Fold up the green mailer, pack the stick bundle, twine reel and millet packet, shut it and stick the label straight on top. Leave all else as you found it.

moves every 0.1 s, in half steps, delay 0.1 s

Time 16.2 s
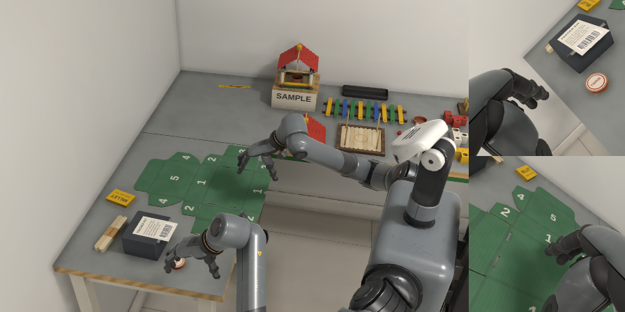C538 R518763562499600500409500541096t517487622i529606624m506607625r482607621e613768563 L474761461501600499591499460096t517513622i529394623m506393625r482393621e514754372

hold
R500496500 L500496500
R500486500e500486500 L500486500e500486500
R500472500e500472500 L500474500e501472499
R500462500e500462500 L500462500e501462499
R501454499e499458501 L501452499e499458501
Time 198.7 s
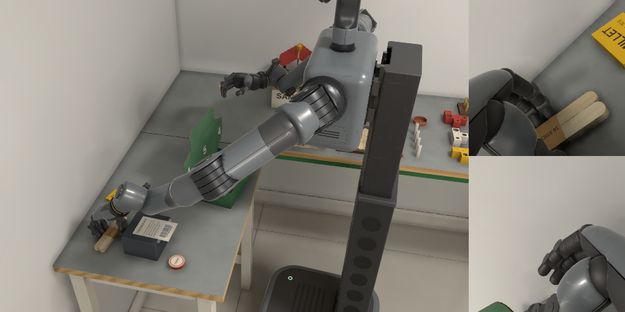C538 R497732641458507410410488541035t517521624i526572625m506572624r485573621e613686676 L403792525500600500593500464040t517482624i526426625m506426625r485426621e487694472

Lt500496500i499505500m500505500r500505500
Lt500496500i499506500m500505500r500505500
Lt500500499i499506500m500505500r500505500
Lt500496499i500502499m500500499r500505500
Lt501490498i500503499m500500499r500501500
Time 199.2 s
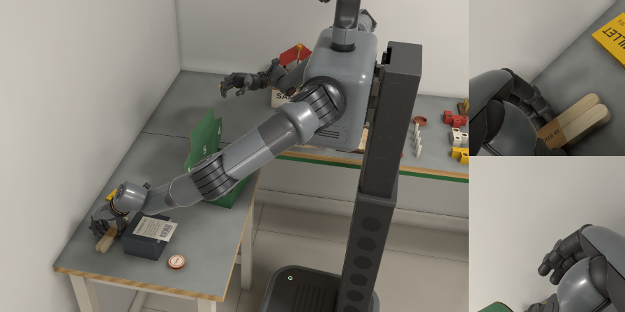C538 R497732641458507410410488541035t517521624i526572625m506572624r485573621e613686676 L403792525500600500593500464032t517481624i525433625m506432625r486433621e487694472

Lt501484497i500504498m500501499r500501499
L500498500t501485497i500506498m500503499r500502499
L500488500i499508498
L500472500r500502499e493474493
L500444500
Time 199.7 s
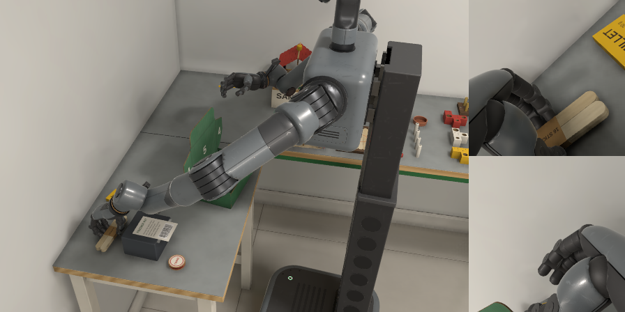C538 R496732641458507410410488541035t517521624i526572625m506572624r485573621e613686676 L403790525500600500593500464030t517478623i525431624m506431624r486433621e487693472

L500424500
L502446500
L502480500
hold
hold
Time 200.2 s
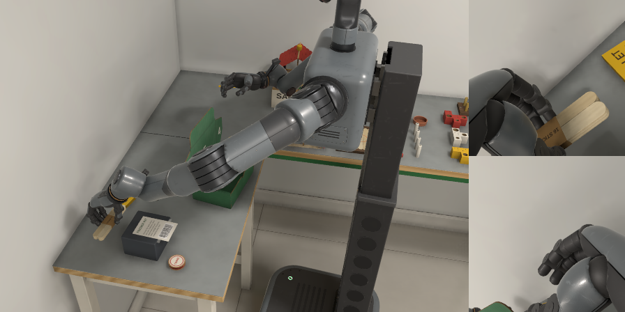C538 R497732641458507410410488541035t517521624i526572625m506572624r485573621e613686676 L403779525500600500593500464030t517478623i525431625m506431624r486433621e486684468

L498466500
L506434499
L539434487
L576456479
L594474476
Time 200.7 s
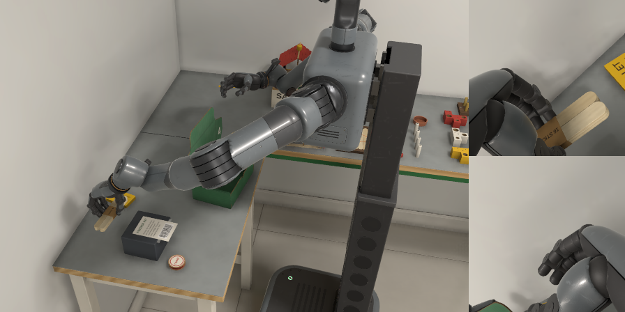C538 R496732641458507410410488541035t517521624i526572625m506572624r485573621e613686676 L409768523500600500593500464030t517478623i525431625m506431624r486432621e489677463

L599484482500502500500e548472448
L602490491e547472456
L603492501e544476462
L602494514
L601496522
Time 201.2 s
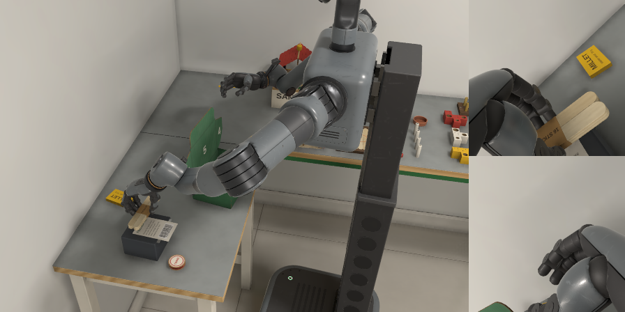C538 R496732641458507410410488541035t517521624i526572625m506572624r485573621e613686676 L438763521499600500593501463030t517478623i525431625m506431624r486432621e504669447

L596496530
L593498537500502498500
L588498548
L585498556
L581500565
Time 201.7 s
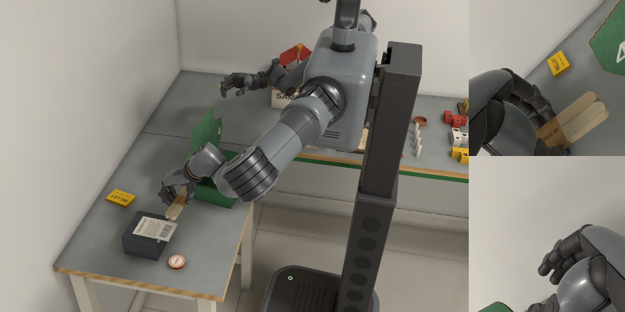C538 R496732641458507410410488541035t517521624i526572625m506572624r485573621e613686676 L461762531499600500593501463030t517478623i525431625m506431624r486432621e507670445

L575500569e467546528
L568502576
L562502581t500487497m500504499r500501500
L557502586
L551504588500502500500e457572574
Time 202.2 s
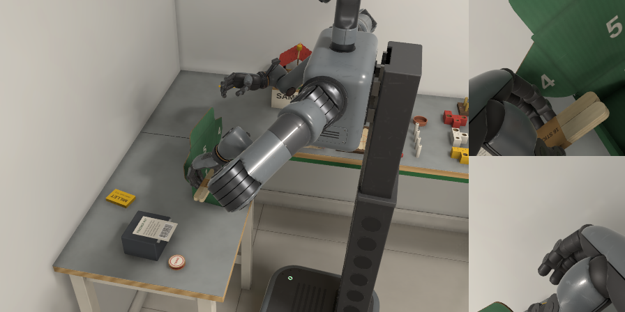C538 R496732641458507410410488541035t517521624i526572625m506572624r485573621e613686676 L480762551500600500593500463030t517478623i525432625m506432624r486432621e499685453

L545506591e458568586
L542510592e465566593
L534516595e474562598
L527526591e484556597
L519546576e496548581
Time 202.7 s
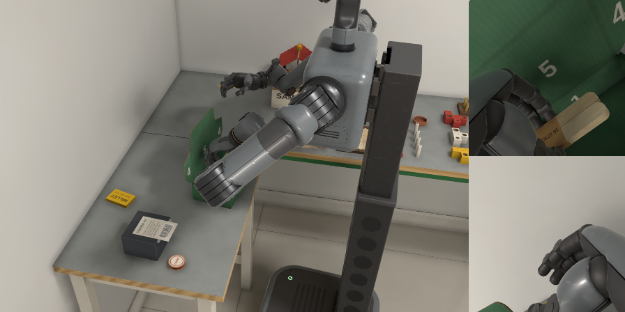C538 R496732641458507410410488542035t517521624i526572625m506572624r485573621e613686676 L491766578500600500592500462030t517478623i525432625m506431624r486432621e488706482

L511568557e507542560
L504586530e516536534
L501590508e520530514
L500568498e514522502
L500542496e508512501
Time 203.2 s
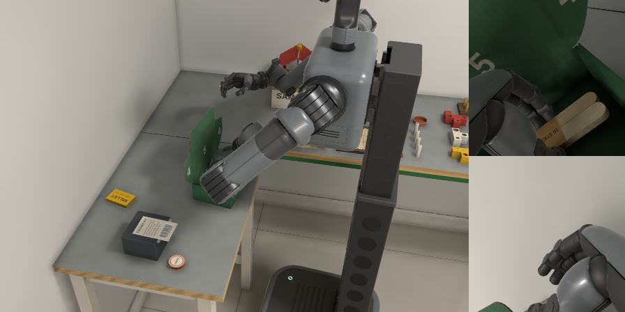C538 R496732641458507410410488541035t517521624i526572625m506572624r485573621e613686676 L493785586500600499592500462030t517478623i525432625m506431624r486432621e491714492

L500528498
L500526500t501490498i500505499m500503499
L502516500t500497500i500502500m500501500r500501500
L500506498t500501500i500499500m500499500r500499500
Lt500501500i500499500m500498500r500498500
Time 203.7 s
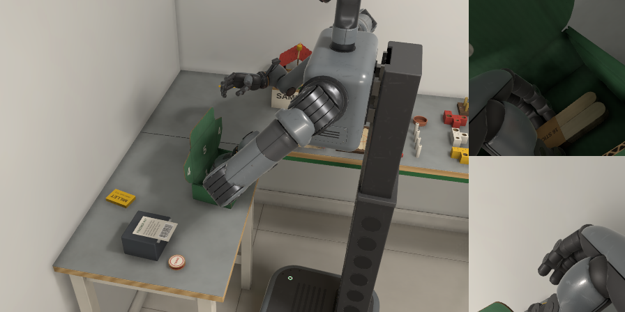C538 R497732641458507410410488541035t517521624i526572625m506572624r485573621e613686676 L493791586499600500592501462031t516478623i526431625m506431624r486432621e493717493

Lt500502500i500498500m500498500r500498500
Lt500503500i500498500m500497500r500497500
Lt500506500i501493500m500494500r499493500
Lt501508500i501490500m500493500r499492500
Lt501509501i501490500
Lt501508501i501493500
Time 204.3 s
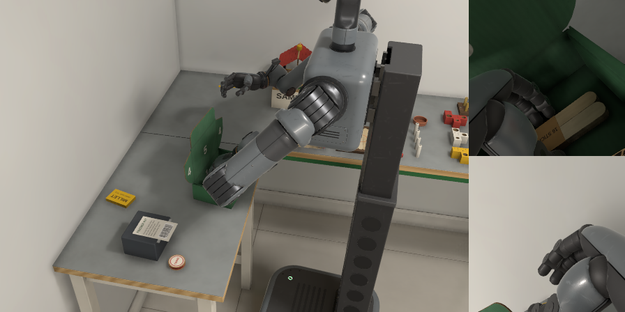C538 R497732641458507410410488541035t517521624i526572625m506572624r485573621e613686676 L493791586500600500592500462044t517483623i526423625m506423624r485423621e493717493

Lt500507501i500498500
Lt500507500i500502500
Lt500506500i500503500
L502504498500500500500
hold
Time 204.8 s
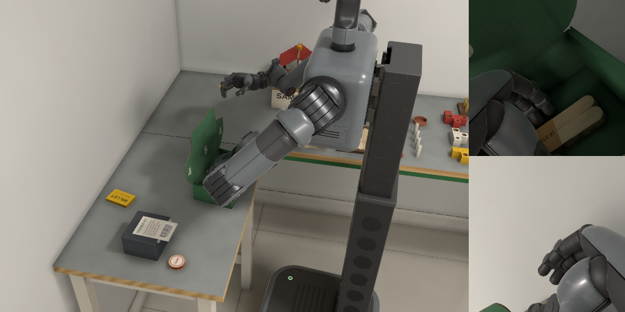C538 R497732641458507410410488541035t517521624i526572625m506572624r485573621e613686676 L492791586500600500592500462050t517488623i527421625m506422624r485421621e493717492

Lt500503500i500501500
L502496498t500499500
L504462498t500493500i500503500m500501500
L502422498t501485499i499507500m500503500e482476488
L502404498t501479497i499511498m500505499e478468489
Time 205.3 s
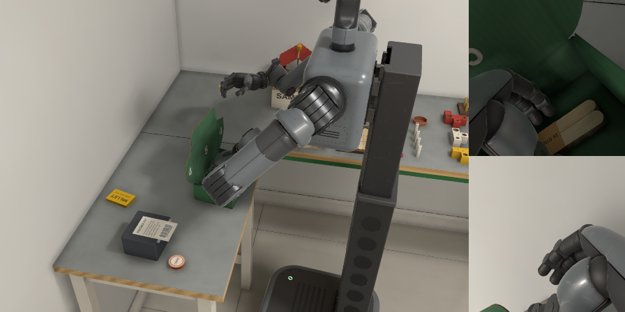C538 R496732641458507410410488541035t517521624i526572625m506572624r485573621e613686676 L493786586500600500592500462046t517485623i526423625m506422624r485421621e492716492

L501408492500498500500t500505500i501495500m500496500r500497500e482470486
L491430459500488500500t499517501i501485500m500489500r499492500e493474463
L476458422500476500500t499521502i502483501m500487501r499491500e506476437
L462476406500470500500e513472424
L454484405500468500500t500505500e517468425
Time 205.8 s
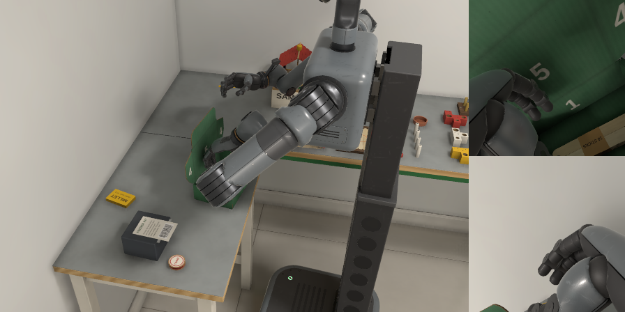C538 R497732641458507410410488541035t517521624i526572625m506572624r485573621e613686676 L490767575500600501596500473063t517492624i527413625m506413625r484413621e490709483

L450488405498468500500e521464427
L448490408498468500500e524460431
L447492410498470500500e524456435
L447492410500470500500e525454441
L446494408500468500500e527452444
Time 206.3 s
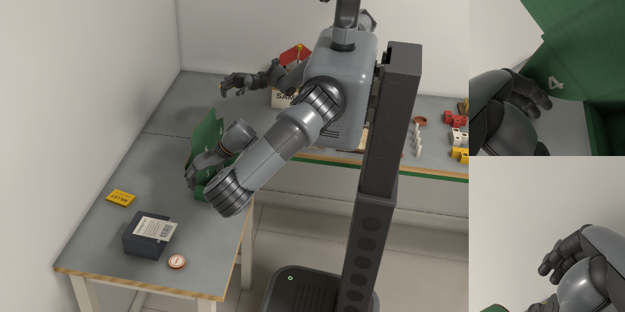C538 R497732641458507410410488541035t517521624i526572625m506572624r485573621e613686676 L476764550500600500600500502067t517495624i527412625m506412625r484412621e496698463

L446494408500468500500e528450450
L449496410500470500500e527448456
L449496410500470500500
L450496407498470500500
L452498405498470500500
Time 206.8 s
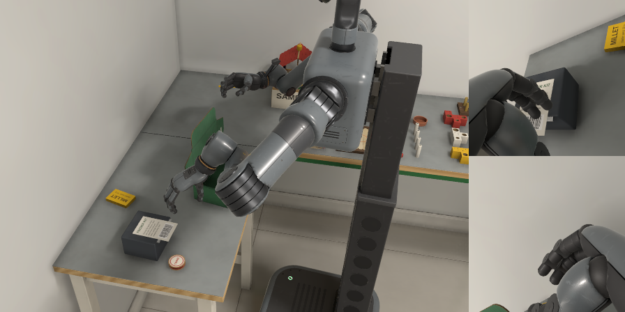C538 R496732641458507410410488541035t517521624i526572625m506572624r485573621e613686676 L462763525500600501595500531067t517495624i527412625m506412625r484412621e503684450

L454502405500468500500
L460508404500468500500
L474518406500470500500
L493534412500472500500e515480490
L513562444498482500500
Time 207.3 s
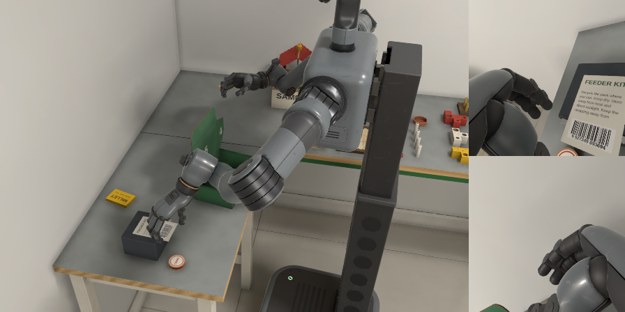C538 R496732641458507410410488541035t517521624i526572625m506572624r485573621e613686676 L452766499500600501583499556067t517495624i527412625m506412625r484412621e510674443

L525578477
L522556495
L508520501
hold
hold
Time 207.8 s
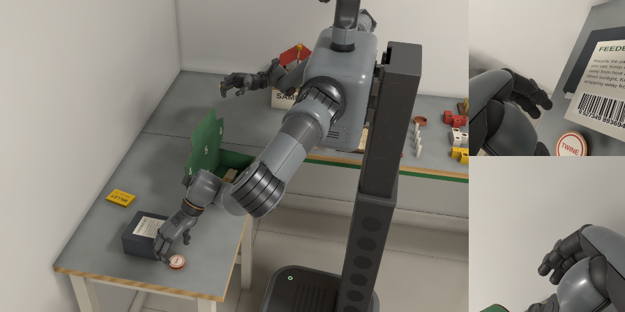C538 R496732641458507410410488541035t517521624i526572625m506572624r485573621e613686676 L456778494500600500580500561067t517495624i527412625m506412625r484412621e511679443

hold
hold
L500536502
L502570502502498502500t500499500
L504568501i500501500
L500544500
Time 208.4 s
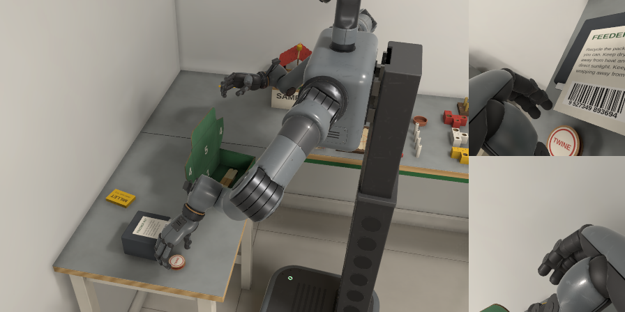C538 R497732641458507410410488541035t517521624i526572625m506572624r485573621e613686676 L456785494500600500579500561067t517495624i527412625m506412625r484412621e511684445

L500528500
L502522502
hold
L502512500
Lt500501500m500501500
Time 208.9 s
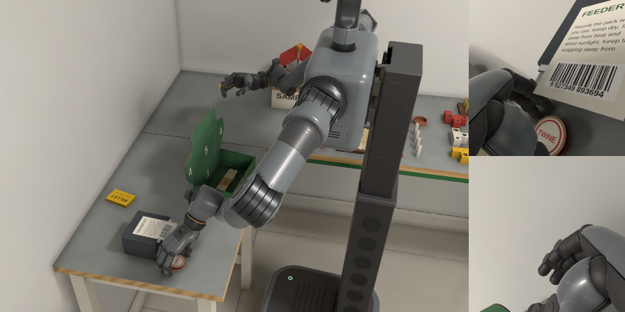C538 R497732641458507410410488541035t517521624i526572625m506572624r485573621e613686676 L456792495499600501579501561066t517494624i527412625m506411624r484412621e510690446

hold
L502510500
L502504502m500500501
L502500502t501498500i500502500m500503501r500502500
L502498500t500495500i500505500m500505501r500505500
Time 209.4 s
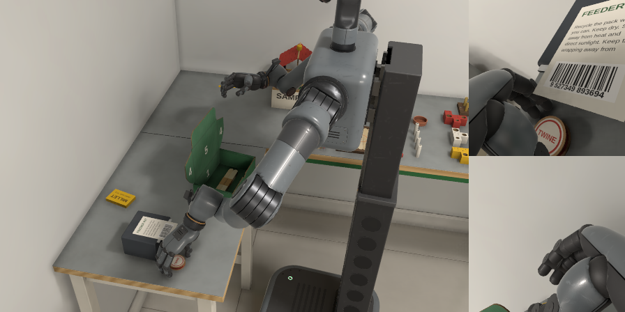C538 R497732641458507410410488541035t517521624i526572625m506572624r485573621e613686676 L456792495499600501579500561066t517494624i527412625m506412624r484412621e510689446

Lm500505500
Lt500495500i500505500m500505500r500505500
Lt500496500i500505500m500505500r500505500
Lt500496500i500505500m500505500r500505500
Lt500496500i500505500m500505500r500505500
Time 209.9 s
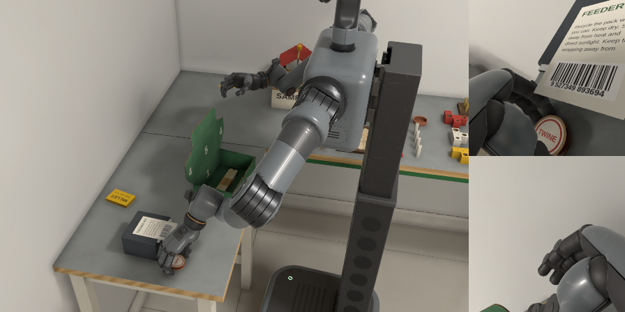C538 R497732641458507410410488541035t517521624i526572625m506572624r485573621e613686676 L457792495499600501579500561052t517488624i527420625m506419625r484420621e510689446

Lt500496500i500505500m500505500r500505500
Lt500496500i500505500m500505500r500505500
Lt500501500i500505500m500500499r500505500
Lt500496499i500502499m500501499r500504500
Lt501490499i500503499m500502499
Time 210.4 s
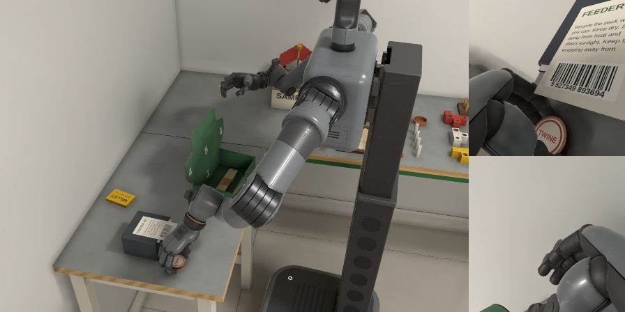C538 R497732641458507410410488541035t517521624i526572625m506572624r485573621e613686676 L456792495499600501579500561046t517487624i526426625m506423624r485427621e510689446

L500498500t501484498i500505499m500504500
L500488500t501487498
L500474500t501487498i499508499m500506499r500502500
L500446500e501460490
L502426500e504444485
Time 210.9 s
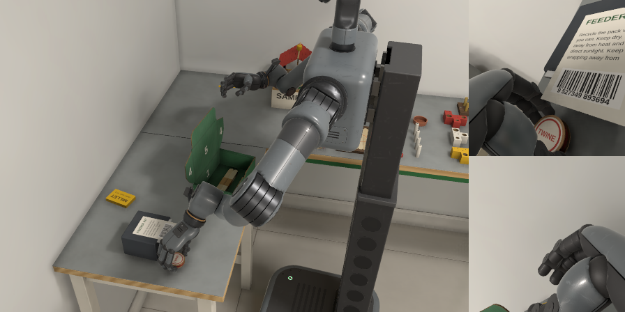C538 R496732641458507410410488541035t517521624i526572625m506572624r485573621e613686676 L457788495499600501579500561043t517483623i526425625m506423625r485430621e511687445

L502446500e503460492
hold
hold
hold
L500500500
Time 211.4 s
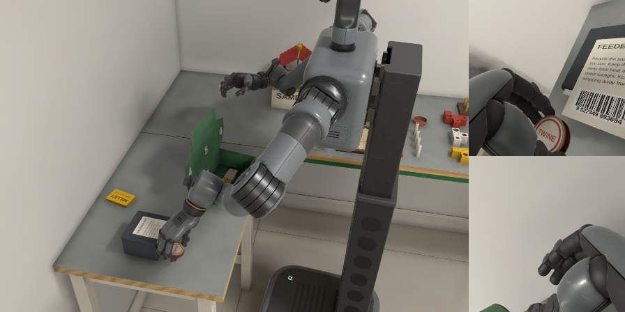C538 R496732641458507410410488541035t517521624i526572625m506572624r485573621e613686676 L457779495499600501579500561043t517483623i526425625m506423625r485431621e511680443

hold
L500480500
L500448500
L514434512500508500500
L539442538498520500500
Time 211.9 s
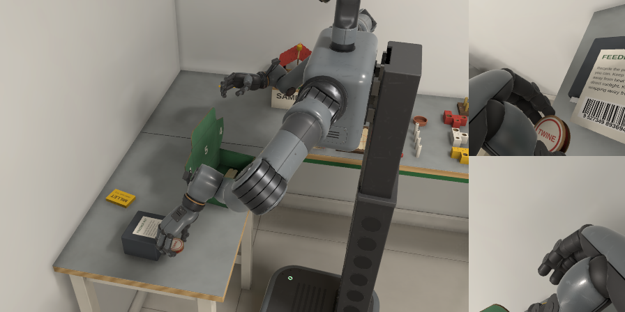C538 R496732641458507410410488541035t517521624i526572625m506572624r485573621e613686676 L457772495499600501579500561043t517483623i526425625m506423625r485431621e512676442

L554458562498528500500
L556474578500530498500
L551486586500530498500
L545492591500530500500
L544496593500530500500e490584519
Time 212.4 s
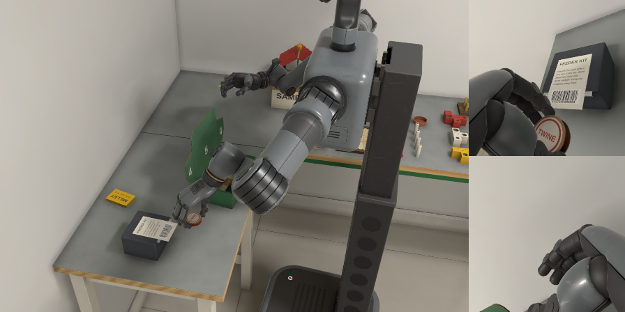C538 R497732641458507410410488541035t517521624i526572625m506572624r485573621e613686676 L470763514500600500592500538043t517483623i526425625m506423625r485431621e512676442

L542496594500530498500e501600522
L542496592500528498500
L540496594500530500500
L536498594500530500500
L534498597502530500500e467556560
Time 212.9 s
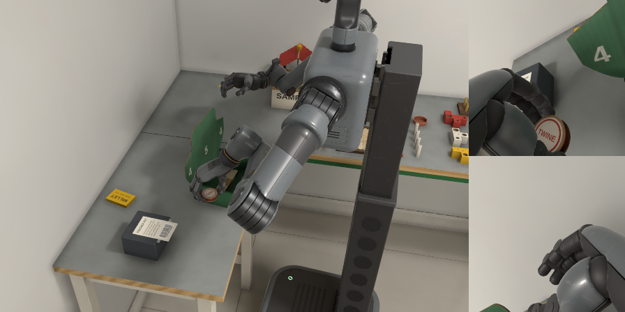C538 R497732641458507410410488541035t517521624i526572625m506572624r485573621e613686676 L482762541500600499600500508043t517483623i526425625m506423625r485431621e507702454

L536500596502530500500e466550567
L536500596500530500500e467546573
L534500597500530500500e469540576
L532502597500530500500e471534578
L530506597502530498500e475528578
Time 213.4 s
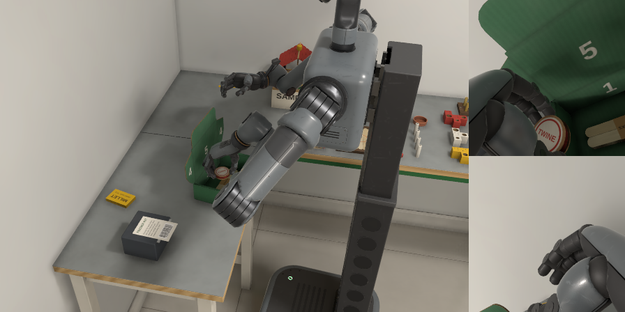C538 R497732641458507410410488541035t517521624i526572625m506572624r485573621e613686676 L491762565500600499599500483043t517483623i526425625m506423625r485431621e500712470

L528508597502530498500e478522579
L528512595500524500500e484522583
L526518596500516500500e491522588
L522536584502510500500e502522578
L516560567e511524559
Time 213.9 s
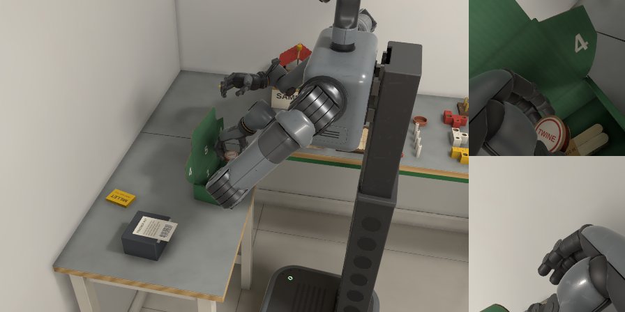C538 R496732641458507410410488541035t517521624i526572625m506572624r485573621e613686676 L498766591500600499593499462043t517483623i526425625m506423625r485431621e495719493

L509572541e517522536
L504572516e516518514
L500562500e512512501
L499544494
L500530498
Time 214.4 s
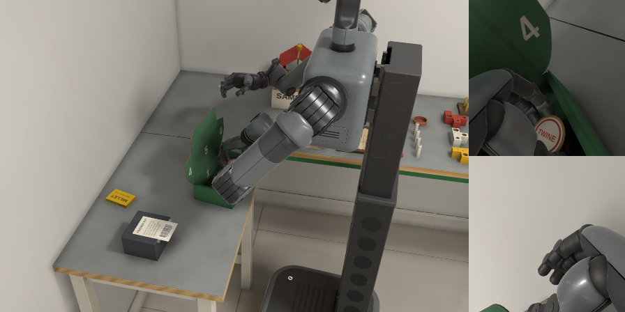C538 R496732641458507410410488541035t517521624i526572625m506572624r485573621e613686676 L500783599500600499592500461043t517483623i526425625m506423625r485431621e498724502

L500528500
L500522498t501494499i500504499m500504499
L500510498t500501500i500501500m500501500
Li500499500m500499500r500499500
Lt500501500i500498500m500498500r500498500
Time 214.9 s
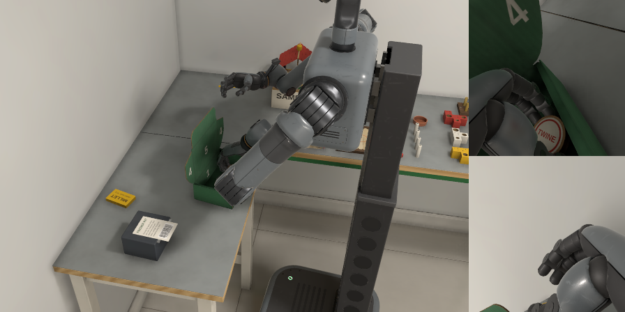C538 R497732641458507410410488541035t517521624i526572625m506572624r485573621e613686676 L500788599500600500592500461045t517485623i526425625m506423625r485431621e500725502

Lt500501500i500497500m500497500r500497500
Lt500502500i500497500m500497500r500496500
Lt500508500i501491500m500492500r499488500
Lt500506500m500494500r499486500
hold
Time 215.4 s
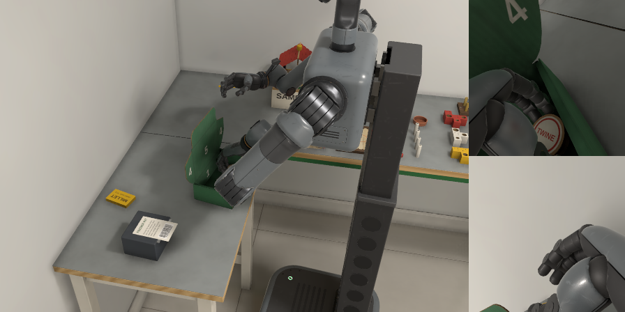C538 R496732641458507410410488541035t517521624i526572625m506572624r485573621e613686676 L500788599500600500592500461057t517490623i527417625m506416625r485421621e500726502

hold
hold
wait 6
L502498500
hold
hold
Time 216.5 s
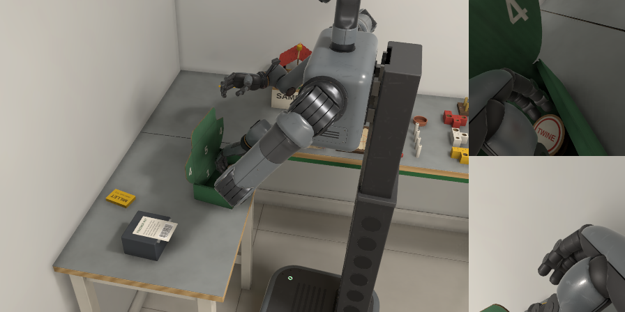C538 R496732641458507410410488541035t517521624i526572625m506572624r485573621e613686676 L500788599500600500592500461062t516492623i527414625m506414625r484414621e500726502

hold
L502470498
L502438498
L502424498e482484500
L501430492e481482496
L491448461e485480462
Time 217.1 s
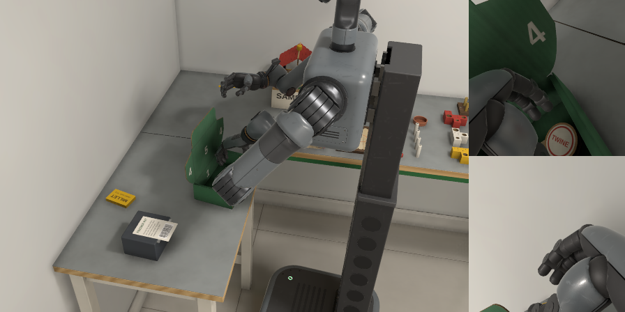C538 R497732641458507410410488541035t517521624i526572625m506572624r485573621e613686676 L500778598500600500592500461062t516492623i527414625m506414625r484414621e498724501

L481468426498502500500e488472423
L472482405e494464400
L467490399500502500500e501458393
L466496401e507450394
L462496406e514442398
